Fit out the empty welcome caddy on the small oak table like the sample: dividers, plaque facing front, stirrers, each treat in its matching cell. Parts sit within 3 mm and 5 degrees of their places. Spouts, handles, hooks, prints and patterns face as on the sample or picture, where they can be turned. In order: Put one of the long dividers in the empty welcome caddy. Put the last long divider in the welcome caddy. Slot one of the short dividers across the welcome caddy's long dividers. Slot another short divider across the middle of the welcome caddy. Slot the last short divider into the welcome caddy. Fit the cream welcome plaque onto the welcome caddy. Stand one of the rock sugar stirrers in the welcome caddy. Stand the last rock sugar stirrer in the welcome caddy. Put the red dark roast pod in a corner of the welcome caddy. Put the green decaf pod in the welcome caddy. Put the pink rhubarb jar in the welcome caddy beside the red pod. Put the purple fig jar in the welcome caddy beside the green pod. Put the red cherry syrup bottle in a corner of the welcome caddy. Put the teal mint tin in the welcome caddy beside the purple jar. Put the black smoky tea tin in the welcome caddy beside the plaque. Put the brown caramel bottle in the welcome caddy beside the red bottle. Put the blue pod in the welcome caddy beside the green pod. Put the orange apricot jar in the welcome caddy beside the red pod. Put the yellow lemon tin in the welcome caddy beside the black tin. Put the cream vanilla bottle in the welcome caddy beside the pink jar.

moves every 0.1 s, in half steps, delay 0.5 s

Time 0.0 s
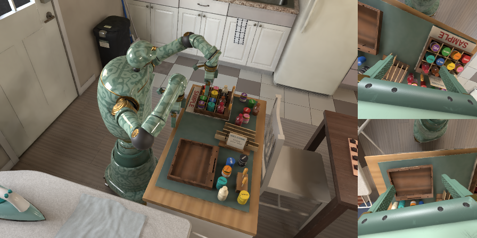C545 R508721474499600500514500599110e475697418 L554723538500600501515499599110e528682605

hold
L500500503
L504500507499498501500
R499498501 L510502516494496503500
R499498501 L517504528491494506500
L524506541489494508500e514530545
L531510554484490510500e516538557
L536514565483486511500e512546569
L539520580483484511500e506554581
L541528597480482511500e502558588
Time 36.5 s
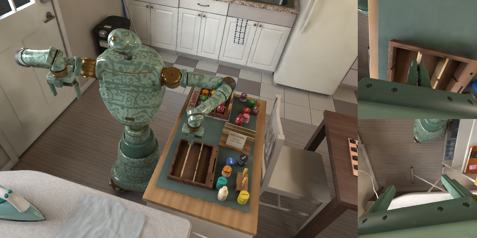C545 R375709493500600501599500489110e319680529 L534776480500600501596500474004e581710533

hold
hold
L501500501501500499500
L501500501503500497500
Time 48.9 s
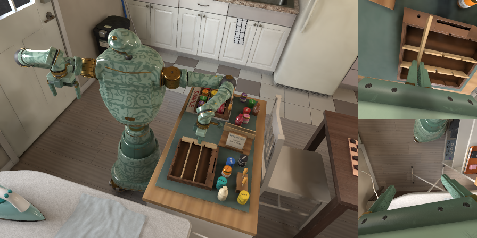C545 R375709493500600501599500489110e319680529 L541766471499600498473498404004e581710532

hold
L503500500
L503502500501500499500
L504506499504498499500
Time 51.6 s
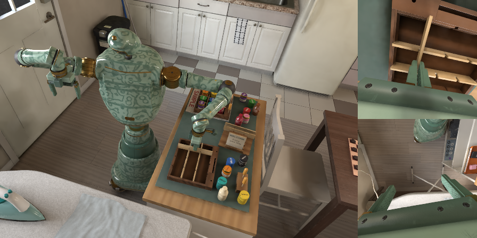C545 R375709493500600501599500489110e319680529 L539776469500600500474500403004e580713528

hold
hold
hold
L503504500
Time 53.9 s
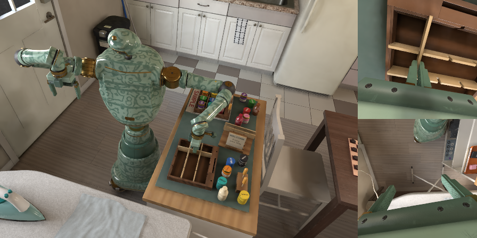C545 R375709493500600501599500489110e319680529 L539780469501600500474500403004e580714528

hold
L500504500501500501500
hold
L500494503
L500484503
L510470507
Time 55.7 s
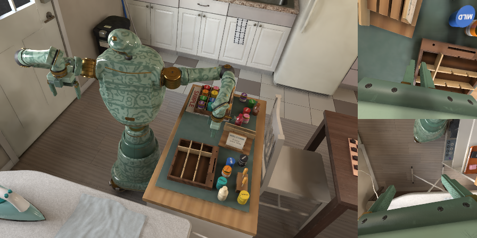C545 R375709493500600501599500489110e319680529 L569759486500600499469499405014e581703559

L589554550499504499500
L579562543500504500500
L563560536501504499500
L544548525
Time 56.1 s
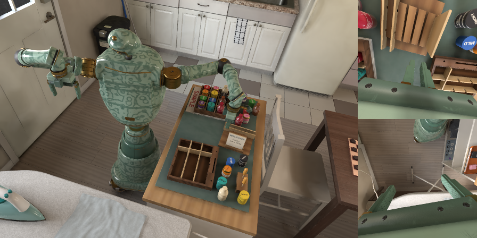C545 R375709493500600501599500489110e319680529 L589756498498600499465499406014e578703570

L524534513
L510518504
L501506501
hold
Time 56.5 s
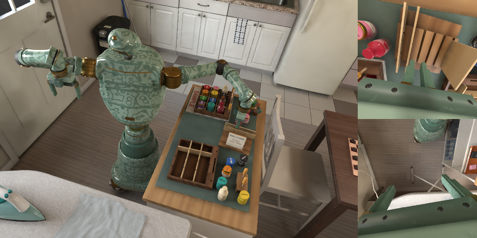C545 R376709493500600501599500489110e319680529 L606768508498600499462499407014e577710575

L500500500
hold
hold
L500504500
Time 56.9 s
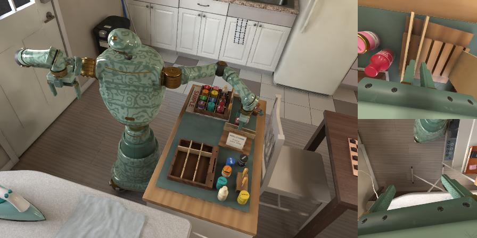C545 R375709493500600501599500489110e319680529 L609773510498600500462499408014e577711575

L501510499
L504516499500500497500e501512496
L504522499501500496500e501514496
L503526500
L503524500
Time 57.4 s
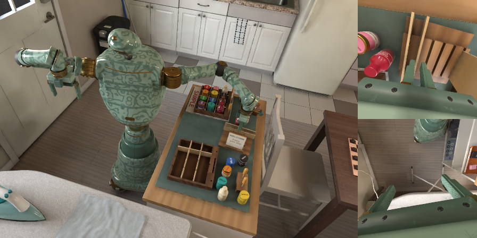C545 R375709493500600501599500489110e319680529 L609773510499600500462499408014e577711575

L501518501
L500510500
hold
hold
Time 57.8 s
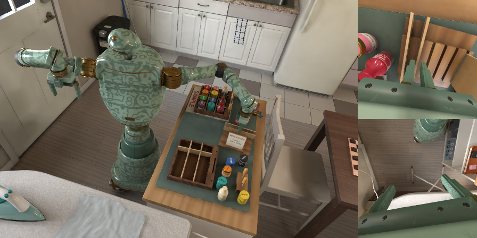C545 R375709493500600501599500489110e319680529 L610778510500600500462500408014e577714574

L499500501500500500486
hold
hold
hold
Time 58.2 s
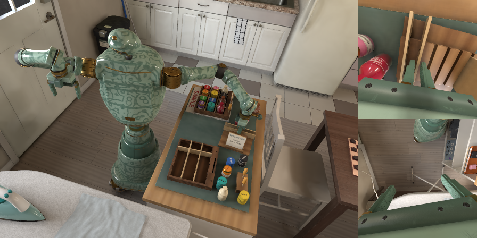C545 R375709493500600501599500489110e319680529 L610780510501600500462500408014e577714573

hold
hold
hold
hold
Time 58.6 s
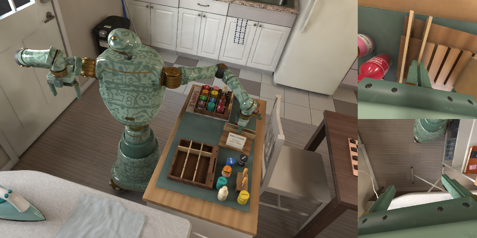C545 R375709493500600501599500489110e319680529 L610780510501600500462500408004e577714574

L500488500
L499474499
L493456496
L485440490
L468424478e501476496
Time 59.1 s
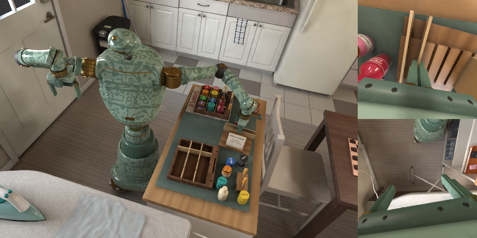C545 R375709493500600501599500489110e319680529 L610780510501600500462501408004e577714574

L452418466500498500500e503474489
L440416456e506468477
L431420450500496503500e507464470
L426428447500496503500e509468460
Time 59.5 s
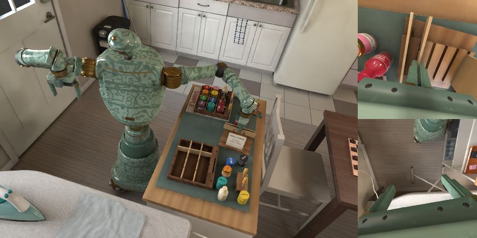C545 R376709493500600501599500489110e319680529 L609774509501600500462500408004e577711574

L420442444500496503500
L414466438499496501500
L410488434499496501500
L409508433500496503500
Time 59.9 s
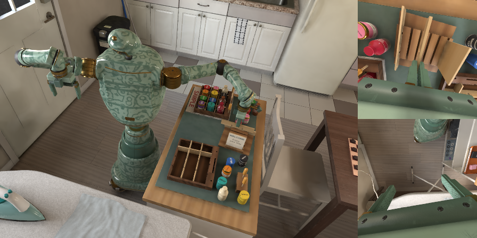C545 R375709493500600501599500489110e319680529 L598756501501600500463500407004e578704570

L406524433500496503500
L407534434499496501500
L409538433499496501500
L409538433499496501500
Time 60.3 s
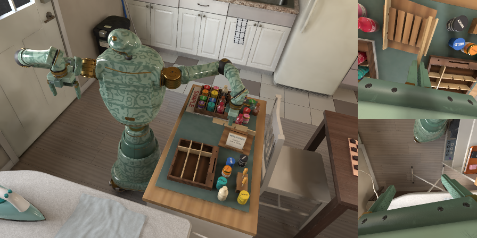C545 R375709493500600501599500489110e319680529 L581746489501600499466500406004e580700559

L409538433497496500500
L413540437497496500500
L419542443499496501500
L437542455499496501500e475530432
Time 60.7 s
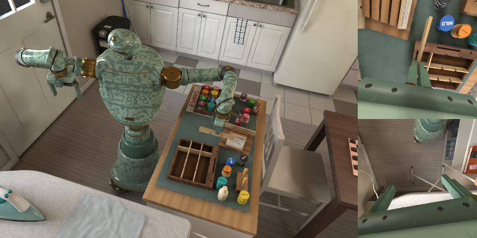C545 R375709493500600501599500489110e319680529 L562752474500600500469500405004e582705541

L455540468e479520453
L476530481
L492522494
L500510500
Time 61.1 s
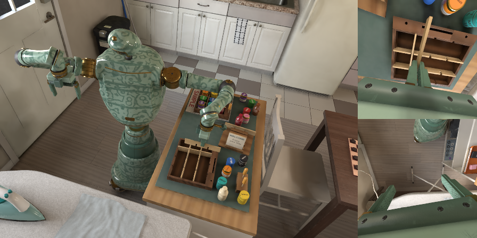C545 R375709493500600501599500489110e319680529 L543761460499600499472499404004e578716521

L501502501
hold
hold
L501502501501498499500
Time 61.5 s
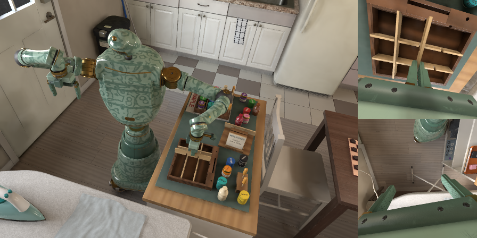C545 R375709493500600501599500489110e319680529 L534768454499600498473498404004e576719515

L504504501503498497500
L504508501
L504510501503500497500
L501514501
L500516500
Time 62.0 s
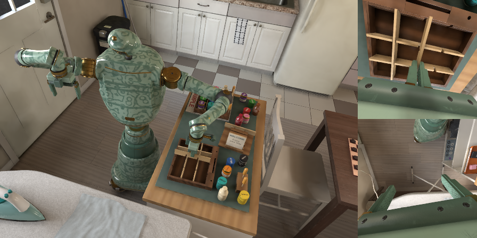C545 R375709493500600501599500489110e319680529 L534769454499600498474498404004e576719515

L500514500
L501512501
L501510501
L500508503
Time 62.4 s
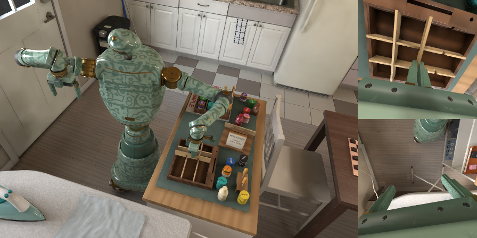C545 R375709493500600501599500489110e319680529 L535771454501600500474500403004e575720514

L500508503
hold
L499506501
L500506500
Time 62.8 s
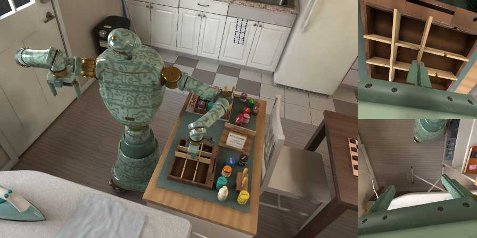C545 R375709493500600501599500489110e319680529 L535774454501600500475500403004e575720514

hold
L501506499
L501508501
L500510503
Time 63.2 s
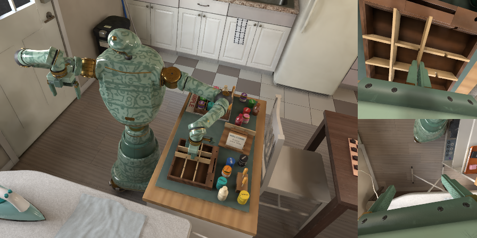C545 R375709493500600501599500489110e319680529 L535774454501600500475500403004e575721514

L500514503
L499516501
L499526501
L499536501
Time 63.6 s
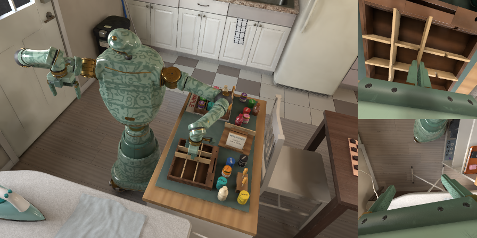C545 R375709493500600501599500489110e319680529 L535774454501600500474501403004e575721514

L500540503
L497538503
L497522503
hold
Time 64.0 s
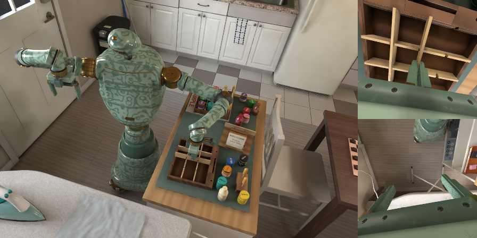C545 R375709493500600501599500489110e319680529 L535775454500600500474500403004e575721514

hold
hold
L497504500501500504510
hold
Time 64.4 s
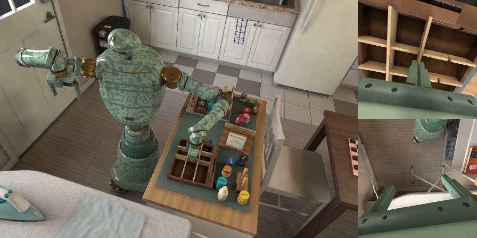C545 R375709493500600501599500489110e319680529 L535780454502600500475501403004e575722514

L499504501501500501500
hold
L499496501
L499488501
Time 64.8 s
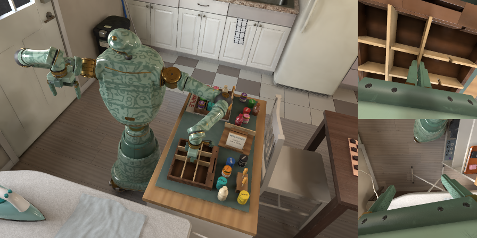C545 R375709493500600501599500489110e319680529 L535781454502600500474500403009e575722514

L503476503
L515460513
L532450527499502501500
L556450546
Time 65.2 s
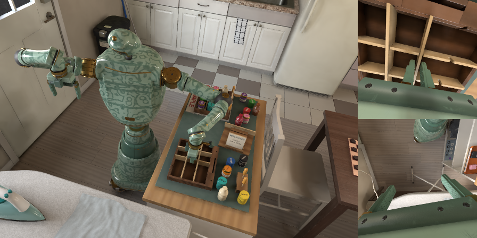C545 R375709493500600501599500489110e319680529 L535781454501600501474501403014e575723514

L574454562500504500500
L586456570500504500500
L590458574501504501500
L593460575501506501500
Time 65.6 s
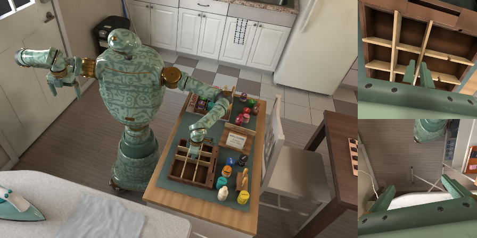C545 R375709492500600501599500489110e319680529 L538774457501600500474500403014e577719518

L593462575e498456603
L591462576500504500500
L591464576500504500500
L593474575500506500500
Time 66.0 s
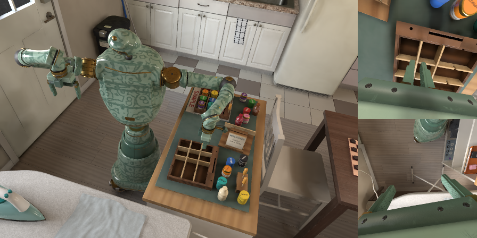C545 R375709493500600501599500489110e319680529 L556764471500600500471500404014e582706539

L591490573500506500500
L590514572500504500500e485508559
L590534572500504500500e488522548
L586548570500504500500e490528541
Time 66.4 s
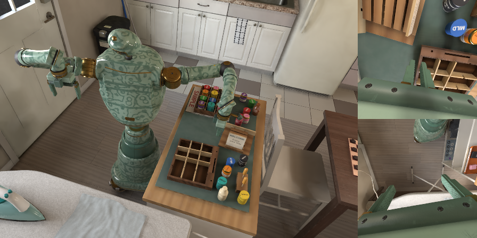C545 R375709493500600501599500489110e319680529 L575756487500600499468499405014e580697560

L583556567501504499500e493530530
L570556557501504499500
L555550544
L534536526
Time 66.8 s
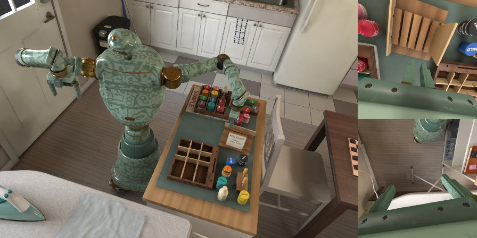C545 R375709493500600501599500489110e319680529 L594758503499600499464498407014e576698573

L518524513500502497500
L507512504
L501504501500500500500
hold
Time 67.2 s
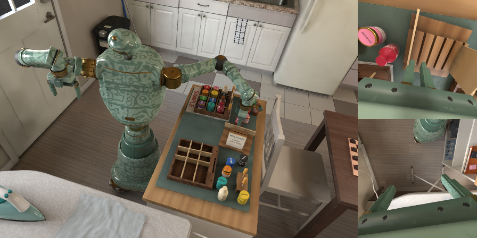C545 R375709493500600501599500489110e319680529 L609769515498600499462498407014e575704578

hold
L500502500501500499500
L501506499
L503512500501500499500
